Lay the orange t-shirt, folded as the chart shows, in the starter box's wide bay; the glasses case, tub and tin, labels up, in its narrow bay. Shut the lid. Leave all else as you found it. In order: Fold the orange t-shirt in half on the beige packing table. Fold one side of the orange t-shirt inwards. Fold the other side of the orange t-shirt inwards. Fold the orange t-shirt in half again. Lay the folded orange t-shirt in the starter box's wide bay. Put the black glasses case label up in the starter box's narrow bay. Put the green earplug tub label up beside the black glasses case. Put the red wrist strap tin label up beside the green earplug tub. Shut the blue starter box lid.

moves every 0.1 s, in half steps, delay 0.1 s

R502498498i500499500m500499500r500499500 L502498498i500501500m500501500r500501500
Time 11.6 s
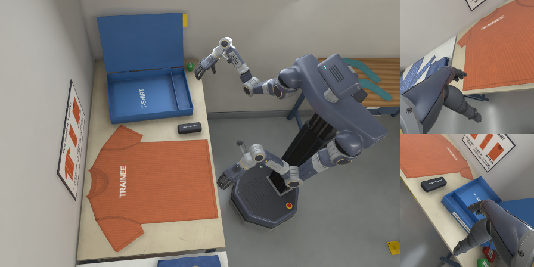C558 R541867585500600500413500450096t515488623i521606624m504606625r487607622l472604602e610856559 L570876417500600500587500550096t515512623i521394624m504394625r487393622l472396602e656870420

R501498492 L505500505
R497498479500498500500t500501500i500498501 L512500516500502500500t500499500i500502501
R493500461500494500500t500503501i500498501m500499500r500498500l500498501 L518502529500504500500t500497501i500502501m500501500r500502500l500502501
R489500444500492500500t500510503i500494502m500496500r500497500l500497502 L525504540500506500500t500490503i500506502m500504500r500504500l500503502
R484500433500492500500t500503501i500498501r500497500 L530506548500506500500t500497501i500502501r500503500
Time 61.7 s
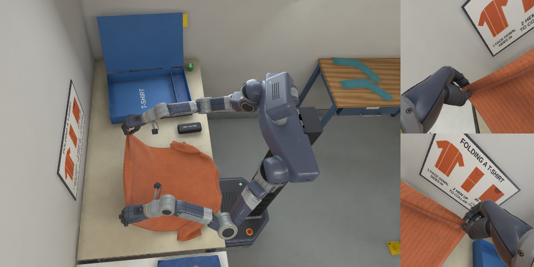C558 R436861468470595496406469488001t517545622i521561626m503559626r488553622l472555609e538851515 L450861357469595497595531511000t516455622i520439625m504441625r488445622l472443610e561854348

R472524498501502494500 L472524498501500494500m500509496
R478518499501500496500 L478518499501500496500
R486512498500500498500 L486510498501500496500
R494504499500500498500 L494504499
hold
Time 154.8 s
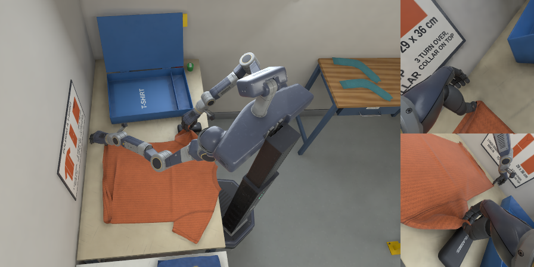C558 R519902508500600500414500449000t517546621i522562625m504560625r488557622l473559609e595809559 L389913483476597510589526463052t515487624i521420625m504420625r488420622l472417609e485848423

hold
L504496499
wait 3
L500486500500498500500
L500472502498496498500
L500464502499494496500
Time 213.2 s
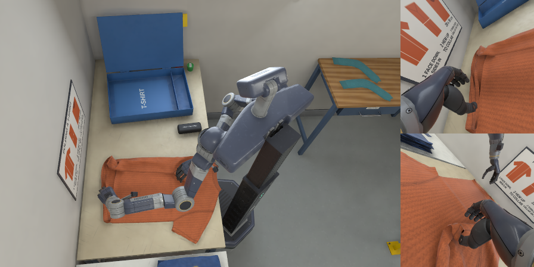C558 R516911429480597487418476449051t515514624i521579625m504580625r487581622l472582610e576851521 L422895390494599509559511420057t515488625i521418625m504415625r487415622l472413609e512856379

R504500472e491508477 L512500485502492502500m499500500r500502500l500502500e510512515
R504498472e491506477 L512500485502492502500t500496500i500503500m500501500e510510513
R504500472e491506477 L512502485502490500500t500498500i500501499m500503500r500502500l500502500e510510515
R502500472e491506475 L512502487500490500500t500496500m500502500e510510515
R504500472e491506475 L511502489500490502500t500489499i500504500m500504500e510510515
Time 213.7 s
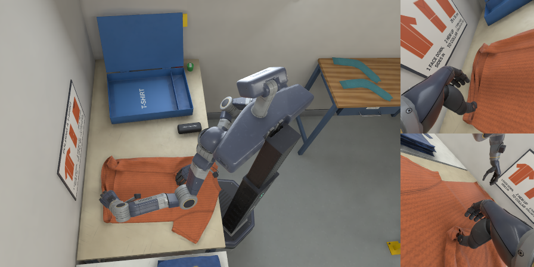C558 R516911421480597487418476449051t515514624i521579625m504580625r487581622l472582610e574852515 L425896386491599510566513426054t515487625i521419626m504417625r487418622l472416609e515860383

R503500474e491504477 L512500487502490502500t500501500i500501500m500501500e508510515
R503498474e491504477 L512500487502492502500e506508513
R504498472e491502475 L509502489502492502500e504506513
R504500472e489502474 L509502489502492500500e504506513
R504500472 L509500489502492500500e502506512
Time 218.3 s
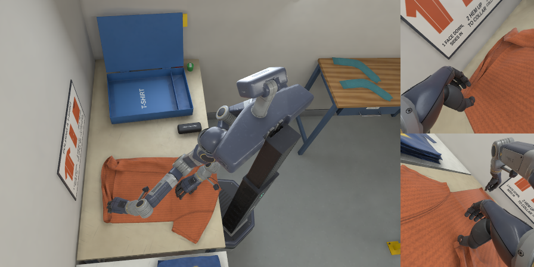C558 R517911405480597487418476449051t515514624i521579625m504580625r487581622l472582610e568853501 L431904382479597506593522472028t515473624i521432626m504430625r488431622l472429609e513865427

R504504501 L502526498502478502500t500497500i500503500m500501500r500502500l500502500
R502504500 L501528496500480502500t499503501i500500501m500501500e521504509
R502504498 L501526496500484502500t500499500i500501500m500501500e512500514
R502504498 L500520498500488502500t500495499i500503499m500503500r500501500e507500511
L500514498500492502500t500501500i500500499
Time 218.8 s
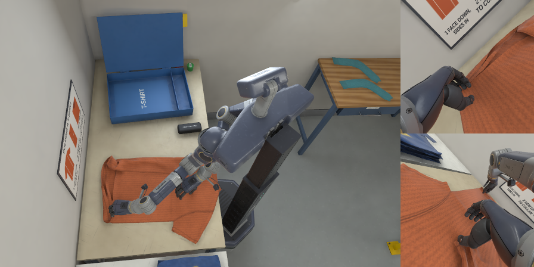C558 R517912405480597487418476449051t515514624i521579625m504580625r487581622l472582610e569854500 L431912381476597503597524491021t515470624i521435626m504433625r488434622l472432609e520867430

L502506498500496500500i500499500
hold
hold
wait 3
L502498502
hold
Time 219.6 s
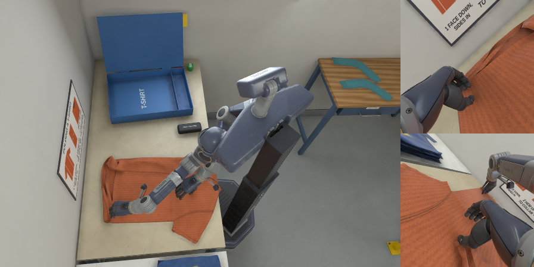C558 R517913405480597487418476449051t515514624i521579625m504580625r487581622l472582610e569854500 L430914381476597502597524494021t515471624i521435625m504435625r488435622l472432609e521867431

hold
L498498500
L494498499
L488498498
L482498498
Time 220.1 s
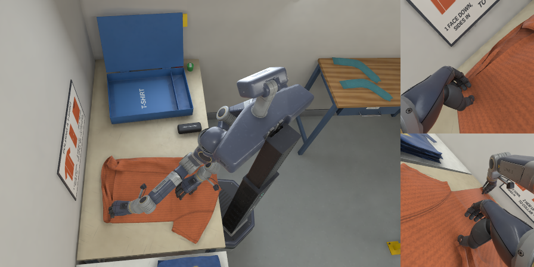C558 R517912405480597487418476449051t515514624i521579625m504580625r487581622l472582610e569854500 L429914381476597502597524494021t515471624i521435625m504435625r488435622l472432609e520866431

L480498497
L478498497
L478498497
L476496497
L478496497
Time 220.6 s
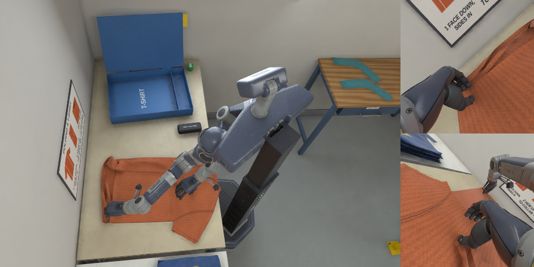C558 R517913405480597487418476449051t515514624i521579625m504580625r487581622l472582610e569854500 L423914381476597502597524494021t515471624i521435625m504435625r488435622l472432609e512864431

L478498497
L478498499
L478498497
L476496497
L476498497
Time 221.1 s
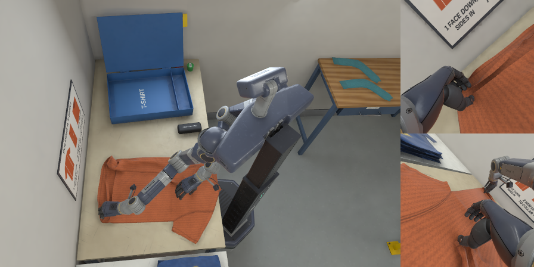C558 R517913405480597487418476449051t515514624i521579625m504580625r487581622l472582610e569854500 L416914380476597502597524494021t515471624i521435625m504435625r488435622l472432609e505861430

L478498499
L478498497
L478496497
L478498497
L478498497
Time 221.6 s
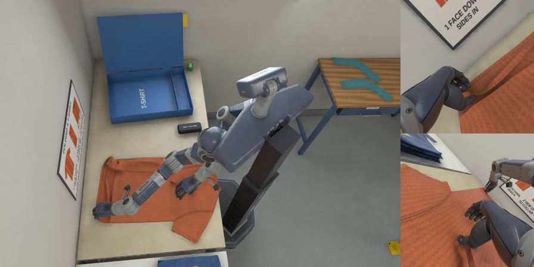C558 R517913405480597487418476449051t515514624i521579625m504580625r487581622l472582610e569854500 L410914379476597502597524494021t515471624i521435625m504435625r488435622l472432609e499858428

L478498497
L478496497
L478496499
L476496497
L478498497
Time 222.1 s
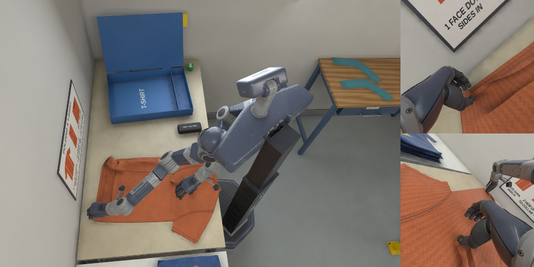C558 R517913405480597487418476449051t515514624i521579625m504580625r487581622l472582610e569854500 L403913378476597502597524494021t515471624i521435625m504435625r488435622l472432609e494855425

L480498497
L482496498
L486496498
L492498499
L496498499
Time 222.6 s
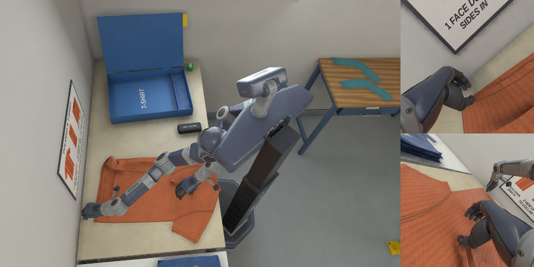C558 R517913405480597487418476449051t515514624i521579625m504580625r487581622l472582610e569854500 L397914378476597502597524494021t515471624i521435625m504435625r488435622l472432609e489852422

hold
hold
hold
R502486500 L504480501t500501500i500499500m500499500r500499500l500499500e497494510
R502470500 L508462499t500504500i500497500m500497500r500497500l500497500e496494516
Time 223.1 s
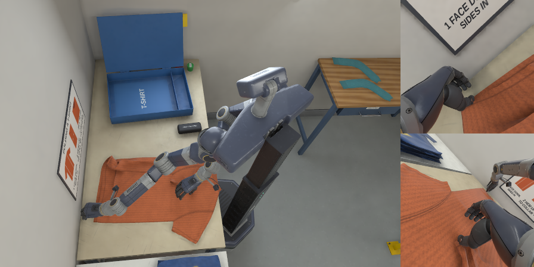C558 R517912405480597487418476449051t515514624i521579625m504580625r487581622l472582610e569854500 L396913377476597502597524494021t515471624i521435625m504435625r488435622l472432609e489852422

R502458502502500500500 L514450500
R499454506504500499500 L522446499498502498500t500505500i500496500m500496500r500496500l501496500
R490452515505502495500 L539448493497506494500r500497500
R478456527507502493500 L556454485497510490500t500504500i500496500m500496500r500495500l500496500
R468462542509500493500e468460526 L574460475498512488500m500497500
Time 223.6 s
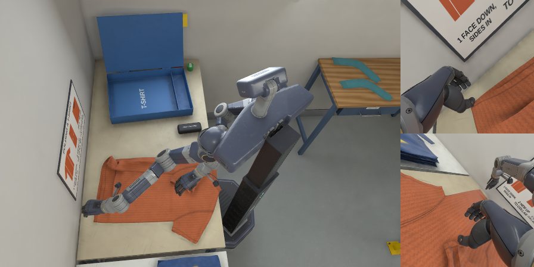C558 R515901407482598490417480449051t515514624i521579625m504580625r487581622l472582610e565850503 L403900376479598501597521491031t515476624i521430625m504430625r488430622l473428609e490852426

R461468549509500493500e470456530 L585466469498510488500t500504500i500496500m500496500r500496500l500496500
R457474555509500491500 L591472467495510489500m500497500e508508497
R461480551509500491500 L587478469497510490500e498498502
R478488531 L555486481499506494500r500499500e483486506
L521494493e475478509
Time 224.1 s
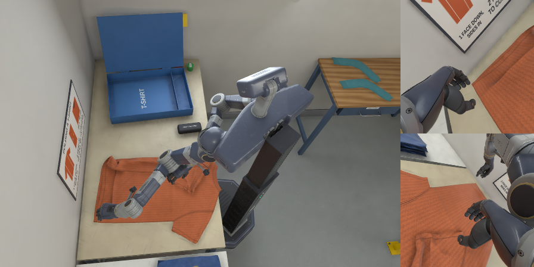C558 R504894421489599498416490447051t515514624i521579625m504580625r487581622l472582610e558840510 L424893369488599499598511482040t515481624i521426625m504426625r488425622l473423609e493855426

R502500500 L506500499500502498500t500502500i500498500m500498500r500498500l500498500e474476511
R490498513500500498500 L527496493501504496500e486486502
R476496531501500496500 L559490483501508496500l500498500e501502492
R468494542501500496500 L580488476499508494500t500502500i500499500m500499500r500499500e510512483
R466494542501500496500 L584486477499508494500i500498500m500498500r500498500l500498500e504508482
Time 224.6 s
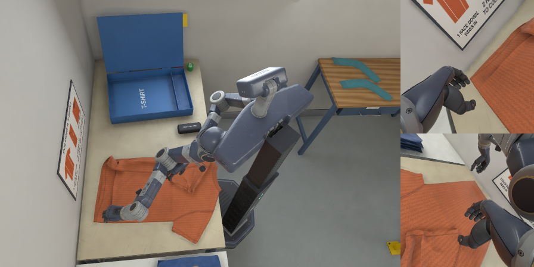C558 R500893425491600499415492447051t515514624i521579625m504580625r487581622l472582610e557838512 L433892366491600499597509478044t515482624i521424625m504424625r488423622l473421609e490851428

R466496542501500494500 L584488477501510494500e494500481
R465496540501500494500 L584492477501510494500t500502500r500498500l500498500e493498477
R464496542501500494500 L584492477501508494500i500499500m500499500e501506474
R466496542501500496500 L586494477501508494500t501502500i500498500m500499500r500499500l500499500e508512469
R469496538501500496500 L583494479501510494500m500498500r500499500l500499500e510512467
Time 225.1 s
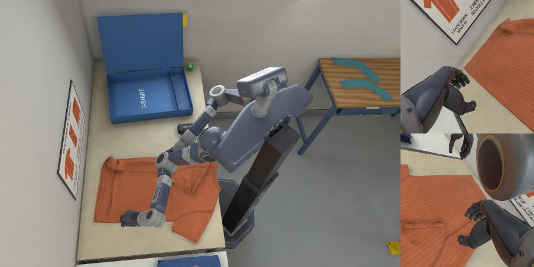C558 R490893437497600499415497447051t515514624i521579625m504580625r487581622l472582610e556832517 L456889360496600499595504470048t514485624i521422625m504421625r488421622l473419609e490853423

R471498535501500496500 L579496480501510494500t500502500r500498500l500499500
R474498529501500496500 L565496484i500499500l500499500
R481498520 L548498490501504496500r500499500
R491498511 L529500494
L512500498
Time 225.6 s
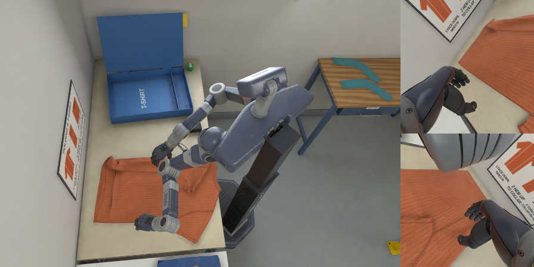C558 R483893444500600500415500447051t515514624i521579625m504580625r487581622l472582610e554829519 L473888356500600500593500464052t515487624i521420625m504420625r487419622l472418610e494856415

hold
hold
hold
R504500501500502500500
L502498502 B500500501
R504498503 L499498504500502500500 B500500502
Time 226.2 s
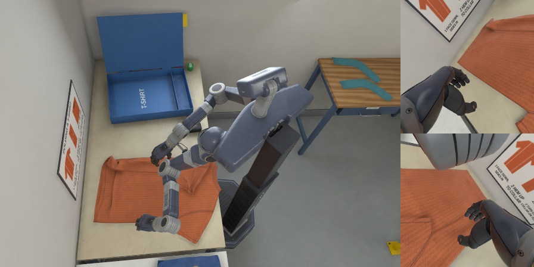C558 R483893445500600500415500448051t515514624i521579625m504580625r487581622l472582610e555829519 L473889356500600500593500464052t515487624i521420625m504420625r487419622l472418610e494856415

R503498504 L499498504 B500500503
R503500506 L499498504 B500500504
R503500506500502500500 L497498506500502500500 B500500504
R505498507 L497500510 B500500505
R505498509500502500500 L496500512502502500500 B501500506
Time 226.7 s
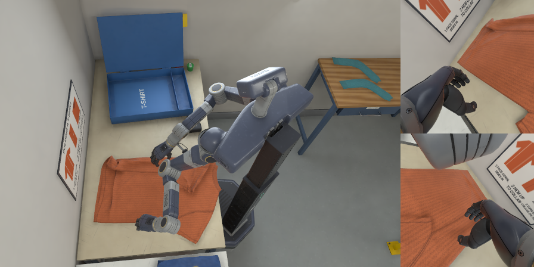C558 R483893445500600500415500447051t515514624i521579625m504580625r487581622l472582610e554829519 L473888356500600500593499463052t515487624i521420625m504420625r487419622l472418610e495856415

R505500511502504500500 L494498511502504502500 B501499508
R502500512 L492498511500504502500 B500499508
R504498513500504500500 L494498513 B500500509
R506498513500504500500 L494498515500504500500 B500500510
R504498513500504500500 L490498515 B500500511
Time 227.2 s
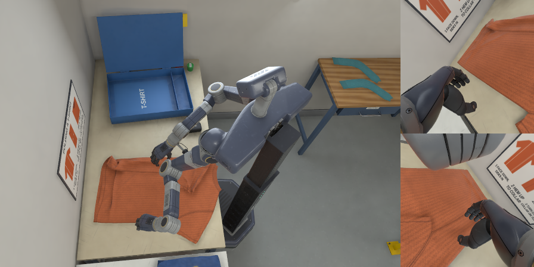C558 R483893445500600500415500448051t515514624i521579625m504580625r487581622l472582610e553830520 L473888356500600500593500464052t515487624i521420625m504420625r487419622l472418610e496857415

R504498515500504500500 L488498517500504500500e496496514 B501500511
R504498517500506500500 L489498519500506500500 B501500512
R504500519500506500500 L489500523500506500500 B501499513
R506498519500506500500 L489500521500506500500 B500499514
R505498521500506500500 L489498521500506500500 B500499515
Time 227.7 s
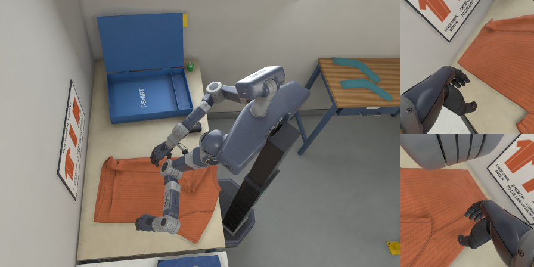C558 R483893445500600500415500448051t515514624i521579625m504580625r487581622l472582610e551830522 L473889356500600500593500464052t515487624i521420625m504420625r487419622l472418610e497857415

R505498521500506500500e506496515 L487498523500506502500 B500500515
R505498521500506500500 L485498524500506502500 B501500516
R503498523500506500500 L482498526500506500500 B501500517
R505500525500506500500 L482498526500506500500 B501499517
R507500525500506502500 L484498528500508500500 B501499518
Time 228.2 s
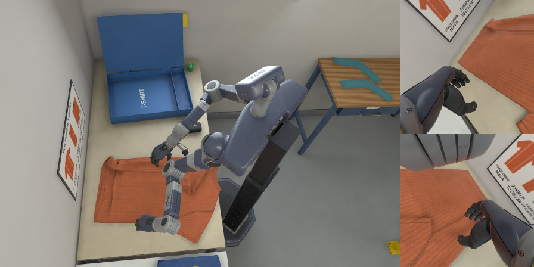C558 R483893444501600500415501447051t515514624i521579625m504580625r487581622l472582610e548830524 L473889356500600500593500464052t515487624i521420625m504420625r487419622l472418610e499857414

R507498525500508502500 L486498530502508500500e499496520 B501499519
R507498527500508500500 L484498530502508500500 B501500519
R507500525500508500500 L482500530500508500500 B500500519
R505500527500508500500 L480500530500508500500 B500499520
R506498529500508500500 L480498530500508502500 B501499521
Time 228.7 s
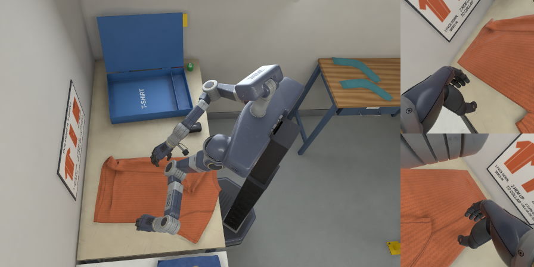C558 R483893444500600500415500448051t515514624i521579625m504580625r487581622l472582610e546832526 L473889356501600500593499463052t515487624i521420625m504420625r487419622l472418610e502857414

R506498531500508500500 L481496534500508502500 B501499522
R506500531500508500500e510498517 L479498536500508500500 B501499522
R506500529500508500500 L479500534500508500500 B501499522
R506498531502510500500 L479498534500510500500 B501500523
R506498531502510500500 L479498536500510500500e501496524 B501500523
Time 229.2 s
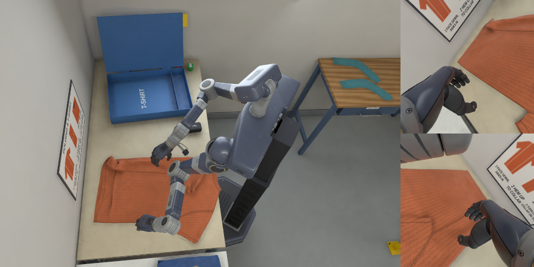C558 R483893445500600500415500447051t515514624i521579625m504580625r487581622l472582610e542833528 L473889356500600500593500464052t515487624i521420625m504420625r487419622l472418610e506858414

R506498531500510500500 L477498535500508500500 B501499523
R506500533500508500500 L477498537500508500500 B501499524
R508500535500508500500 L477498539500510502500 B501499524
R508498533500510500500 L477498537500510502500 B501499524
R506498533500510500500 L477498537502510500500 B501499524
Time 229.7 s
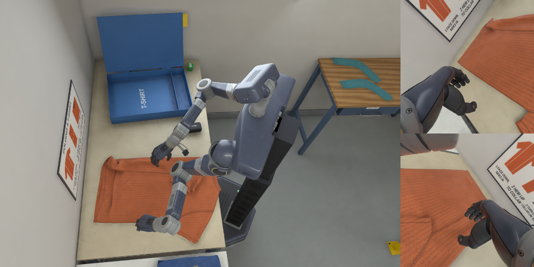C558 R483893444500600500415500447051t515514624i521579625m504580625r487581622l472582610e538835530 L473889356500600500593500464052t515487624i521420625m504420625r487419622l472418610e509857414

R506500533500510500500e515500522 L477498537502510500500 B501500525
R506500535500510500500 L475500537500510500500 B501500525
R506498535500510500500 L475500537500510500500e505496525 B501499525
R508500535500510500500 L477498539500510502500e503494525 B501499525
R508500535500510500500 L476496541500510502500 B501499525
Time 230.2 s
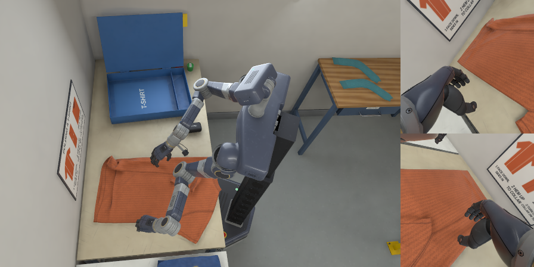C558 R483893444500600500415500447051t515514624i521579625m504580625r487581622l472582610e534836532 L474889355501600500593500464052t515487624i521420625m504420625r487419622l472418610e513857412

R508498535500510500500 L476496541500510500500 B501499525
R506498535500510500500 L475498539500510500500 B501499526
R506500535502510500500 L475498539500510500500 B501499526
R506500533502510500500 L475500537500510500500 B501499525
R508498533500510500500 L477500537500510502500 B501500525
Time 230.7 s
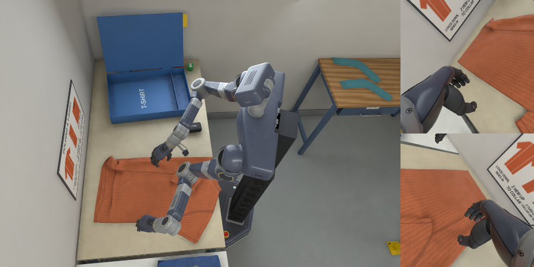C558 R483893444500600500415500447051t515514624i521579625m504580625r487581622l472582610e531838533 L474888355500600500593500464052t515487624i521420625m504420625r487419622l472418610e517856412

R508498535500508500500e517498524 L477498539500510502500 B501500525
R506500535500508500500e515496524 L477498537500510500500e499494520 B501499525
R506500533500510500500 L475498537500508500500e499492520 B501499524
R506498535500510500500 L477498539500508500500e504494519 B501499524
R506498533500510500500 L477498537502510500500 B501499524
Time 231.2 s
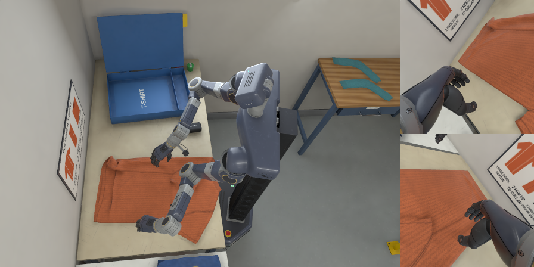C558 R483893444500600500415500447051t515514624i521579625m504580625r487581622l472582610e527838534 L474889355500600500594500465052t515487624i521420625m504420625r487419622l472418610e521856411

R506500533500510498500 L477498535500510500500 B501499524
R506500531500510498500 L477498535500510500500 B501499524
R504500531500508500500 L477500535500510502500 B501500524
R506498531500508500500 L477500535500508502500 B501500523
R506498531502508500500 L477500533500508500500 B501499522
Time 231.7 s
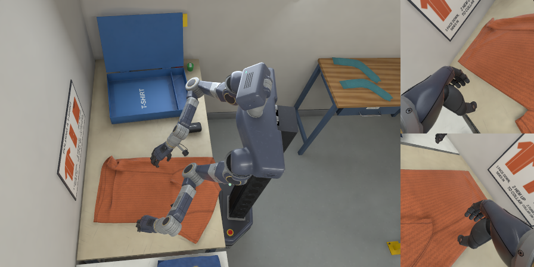C558 R483893443500600500416500446051t515514624i521579625m504580625r487581622l472582610e524839535 L474889355500600500593500465052t515487624i521420625m504420625r487419622l472418610e524855410

R504500531502508500500 L479498534500508500500 B501499522
R504500531500508500500 L479498534500508500500e498492516 B501499522
R504500529500510500500 L480498532500508500500 B501499521
R505498527500508500500 L480498532500508500500 B500499520
R507498527500508500500 L480498530500508502500 B500500520
